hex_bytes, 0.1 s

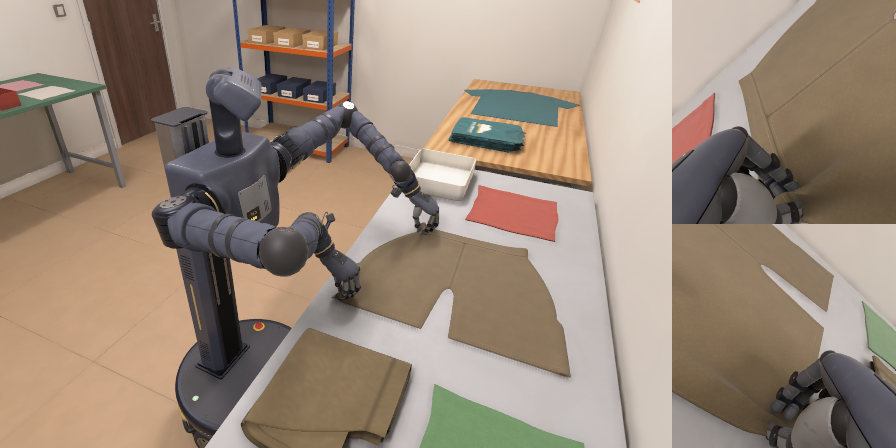R 44 803 904, 2 100 -1, 91 -2 -41, 9, tips 15 33 125, 21 57 126, 4 57 125, -12 53 122, -28 54 110. L 321 801 1216, 3 100 -2, -91 3 41, 8, tips 16 -31 125, 21 -53 126, 4 -55 126, -12 -53 122, -28 -54 109. Base. Camera 819, 1 54 84, 100 -2 0

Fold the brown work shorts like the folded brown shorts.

7F580C800800800800FFF80081C8018007E18018007E37F78007E68017FE7F4801800800800800800800FFF7FF81F7F78008008008008138018008168017F5814801800800800
